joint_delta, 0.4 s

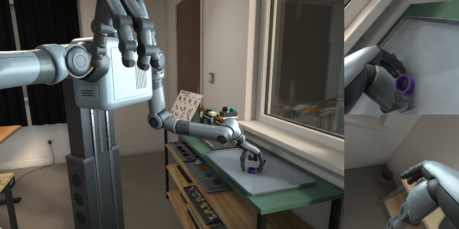R joints -1 82 41 103 -102 95 -165, 456 -441 521, 0 0 -100, 98 -18 0, 96, tips 17 -13 122, 29 106 123, 6 107 125, -18 107 121. L joints -9 12 -2 97 -8 -56 34, 495 373 25, 0 1 -100, -90 -44 0, 53, tips 16 -12 124, 27 -81 125, 6 -82 124, -13 -40 66. Torso joints 801. Base. Camera 696 -714 515, -48 85 -21, 87 49 -2

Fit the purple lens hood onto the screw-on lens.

Rt500500500i500500500 L502500500498499500501474t500485500i499514500m500514500r500500499 B500500500
